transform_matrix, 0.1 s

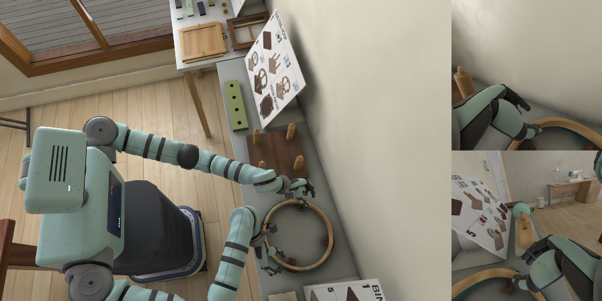R 600 -239 907, 72 -24 -65, -44 -88 -16, 29, tips 13 19 104, 18 60 105, 4 61 105. L 747 -54 907, 40 -65 -65, -76 -63 16, 17, tips 13 -18 105, 13 -61 105, 5 -37 63. Base. Camera 513 -273 1874, -3 44 -90, 98 -15 -10
right matrix: 0.536 -0.439 0.721 0.600 -0.400 -0.884 -0.241 -0.239 0.744 -0.159 -0.650 0.907; gripper: 0.029; thumb: 0.013 0.019 0.104; index: 0.018 0.060 0.105; middle: 0.004 0.061 0.105
left matrix: 0.515 -0.758 0.400 0.747 -0.428 -0.632 -0.646 -0.054 0.743 0.162 -0.650 0.907; gripper: 0.017; thumb: 0.013 -0.018 0.105; index: 0.013 -0.061 0.105; middle: 0.005 -0.037 0.063
base: 0.000 0.000 0.000

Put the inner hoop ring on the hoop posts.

right matrix: 0.532 -0.442 0.722 0.602 -0.404 -0.882 -0.242 -0.241 0.744 -0.163 -0.648 0.901; thumb: 0.013 0.018 0.104; index: 0.018 0.061 0.104
left matrix: 0.515 -0.758 0.400 0.749 -0.428 -0.632 -0.646 -0.056 0.743 0.162 -0.650 0.900
